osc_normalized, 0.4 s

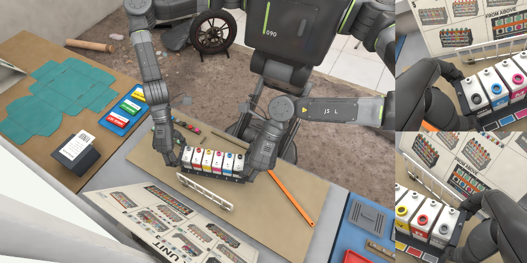R 536 -133 99, -16 29 -94, 95 32 -7, 56, tips 16 11 124, 24 83 126, 5 80 125, -10 42 56, -22 41 51. L 467 72 101, 3 -29 -96, -95 -31 6, 56, tips 15 -11 124, 25 -80 125, 6 -84 125, -10 -43 56, -22 -42 51. Base. Camera 787 156 772, -44 -35 -83, -53 84 -8

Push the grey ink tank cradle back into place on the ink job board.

[-0.137, 0.009, 0.066, -0.001, -0.056, -0.093, 0.14, 0.000, -0.006, 0.004, 0.000, 0.000, 0.000, 0.000, 0.000, 0.000, 0.000, 0.000, 0.000, 0.000, 0.000, 0.000, -0.070, 0.031, 0.054, -0.001, -0.057, -0.088, 0.15, 0.004, -0.016, 0.000, 0.000, 0.011, -0.001, 0.000, 0.008, -0.005, 0.000, 0.000, 0.000, 0.000, 0.000, 0.000, 0.000, 0.000, 0.000]
